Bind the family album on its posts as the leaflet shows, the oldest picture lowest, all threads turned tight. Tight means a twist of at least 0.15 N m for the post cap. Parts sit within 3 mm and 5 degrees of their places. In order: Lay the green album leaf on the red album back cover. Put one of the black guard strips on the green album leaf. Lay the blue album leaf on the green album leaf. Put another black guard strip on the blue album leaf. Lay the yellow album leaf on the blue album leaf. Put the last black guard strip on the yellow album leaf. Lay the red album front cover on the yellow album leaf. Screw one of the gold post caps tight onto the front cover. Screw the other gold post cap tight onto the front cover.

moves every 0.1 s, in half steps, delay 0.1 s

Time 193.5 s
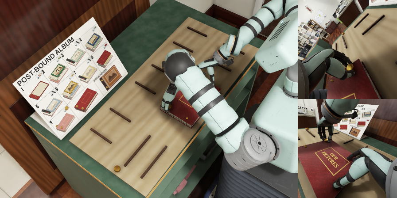C556 R537795468482582445404499529053t513492604i513580606m506536562e626738524 L501794440499600498555502583017t514475604i520445605m505446605e511697410

Ri497495501 L500496497500562500500t501477491i498511497
Ri497494501 L500494497500520500500
hold
Lt499482494i499510497m500509496
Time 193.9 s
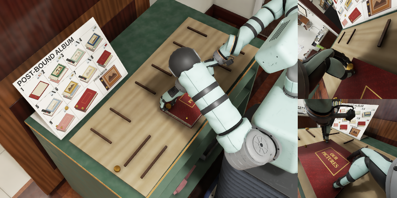C556 R537795468482582445404499529053t513492604i513579606m506536562e626738524 L502794440498600499589503546016t515474604i520444605m504447605e514692409

Ri497495500 Lt499481493
Ri497496500 Lt499490497i500505499m500505498
Lt500499500i499500500m500501500
Lt500501500i500499500m500499500
Rt499500500i497496500 Lt500501500i500498500m500498500
Lt500501500i500498500m500498500
Rt499500499 Lt500502500i500497500m500497500
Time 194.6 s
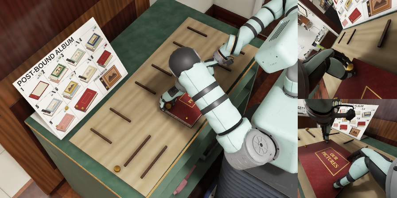C556 R537794468482582445404499529053t513492604i513579606m506536562e626738524 L502794440498600498588503547021t515477605i520442605m504444606e514691409

Ri497496500 Lt499509500i500493500m500492500
Li500495500m501493500
Rt500501500 Lt499506500
Rt500503501
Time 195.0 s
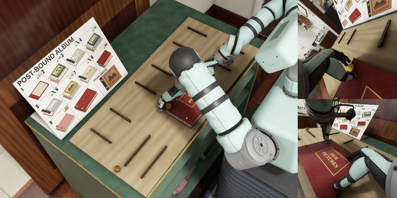C556 R537795468482582445404499529053t513492603i513579606m506536562e626738524 L502793440498600498588503547035t514484605i520436605m505437606e514691409

Rt500504501 Lt499501500
Rt500504501
Ri497495500
hold
Rt499502500i497494501
hold
Rt499502500 L500498497502492499500
Ri498494500 L499496498502476499500
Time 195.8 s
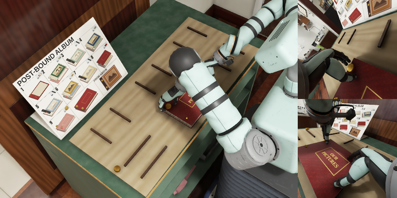C556 R537794468482582445404499529050t513495604i513579606m506536562e626738524 L502793440498600498588503547037t513486605i520436605m505436606e514691409

L499494498500452500500
L500496500500422500500
L500498500500404500500
L499498498500400500500
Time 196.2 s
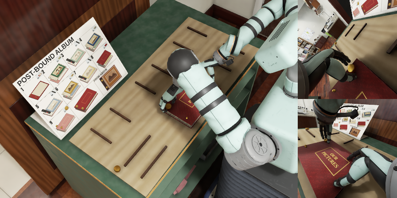C556 R537794468482582445404499529050t514495604i513579606m506536562e626738524 L501793440499600498565502576037t513486605i520436605m505436606e512695410

L500498497500400500500
L500498497500400500500
Ri498494501 L500498497500400500500
Rt498501499i498493501 L499498496500400500500
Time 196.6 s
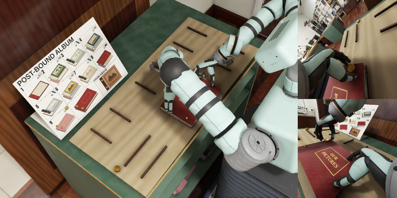C556 R537794468482582445404499529049t514495604i513579606m506536562e626738524 L501793440500600498493502600037t513486605i520436605m505436606e506704409

L499498496500400500500
Rt499501500 L499498496502400499500e453516453
Rt501501501 L499498496502400499500
Rt502501501 L499498496502398499500
